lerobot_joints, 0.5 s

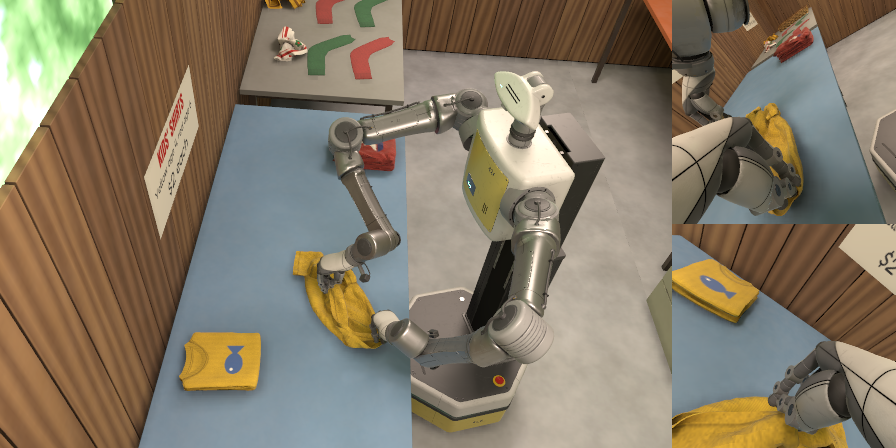R joints 84 19 -99 106 49 -91 135, 581 68 103, 0 0 -100, 92 -39 0, 0, tips 21 62 128, 29 62 137, 5 47 130, -11 52 132. L joints 85 77 -134 117 0 15 54, 462 259 83, 1 -7 -100, -14 99 -7, 0, tips 19 -50 133, 28 -56 136, 5 -40 129, -11 -51 131. Torso joints 743. Base. Camera 877 1109 1590, -19 -64 -74, -97 23 4
{"right_j1.pos": 84.4, "right_j2.pos": 19.3, "right_j3.pos": -99.4, "right_j4.pos": 106.0, "right_j5.pos": 49.1, "right_j6.pos": -91.1, "right_j7.pos": 135.3, "right_grip.pos": 0, "right_thumb_x.pos": 20.9, "right_thumb_y.pos": 61.7, "right_thumb_z.pos": 127.8, "right_index_x.pos": 28.7, "right_index_y.pos": 61.9, "right_index_z.pos": 136.6, "right_middle_x.pos": 5.2, "right_middle_y.pos": 46.8, "right_middle_z.pos": 130.3, "right_ring_x.pos": -11.3, "right_ring_y.pos": 51.8, "right_ring_z.pos": 131.7, "left_j1.pos": 85.1, "left_j2.pos": 77.3, "left_j3.pos": -134.2, "left_j4.pos": 116.7, "left_j5.pos": 0.2, "left_j6.pos": 14.6, "left_j7.pos": 54.1, "left_grip.pos": 0, "left_thumb_x.pos": 18.5, "left_thumb_y.pos": -49.8, "left_thumb_z.pos": 132.7, "left_index_x.pos": 27.5, "left_index_y.pos": -56.1, "left_index_z.pos": 136.4, "left_middle_x.pos": 5.4, "left_middle_y.pos": -40.4, "left_middle_z.pos": 129.5, "left_ring_x.pos": -11.5, "left_ring_y.pos": -51.5, "left_ring_z.pos": 131.4, "t1.pos": 742.9, "forward.pos": 0.0, "left.pos": 0.0, "turn_left.pos": 0.0}

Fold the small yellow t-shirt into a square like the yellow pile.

{"right_j1.pos": 86.2, "right_j2.pos": 23.0, "right_j3.pos": -101.5, "right_j4.pos": 106.9, "right_j5.pos": 45.5, "right_j6.pos": -82.5, "right_j7.pos": 126.4, "right_grip.pos": 0, "right_thumb_x.pos": 23.4, "right_thumb_y.pos": 86.6, "right_thumb_z.pos": 109.7, "right_index_x.pos": 19.8, "right_index_y.pos": 32.7, "right_index_z.pos": 122.5, "right_middle_x.pos": 5.3, "right_middle_y.pos": 44.5, "right_middle_z.pos": 128.9, "right_ring_x.pos": -11.3, "right_ring_y.pos": 52.4, "right_ring_z.pos": 131.6, "left_j1.pos": 85.2, "left_j2.pos": 77.4, "left_j3.pos": -134.3, "left_j4.pos": 116.7, "left_j5.pos": 0.2, "left_j6.pos": 14.6, "left_j7.pos": 54.2, "left_grip.pos": 0, "left_thumb_x.pos": 24.2, "left_thumb_y.pos": -89.0, "left_thumb_z.pos": 107.4, "left_index_x.pos": 16.9, "left_index_y.pos": -25.9, "left_index_z.pos": 119.9, "left_middle_x.pos": 5.5, "left_middle_y.pos": -37.7, "left_middle_z.pos": 127.6, "left_ring_x.pos": -11.5, "left_ring_y.pos": -52.0, "left_ring_z.pos": 131.4, "t1.pos": 742.4, "forward.pos": 0.0, "left.pos": 0.1, "turn_left.pos": 0.0}
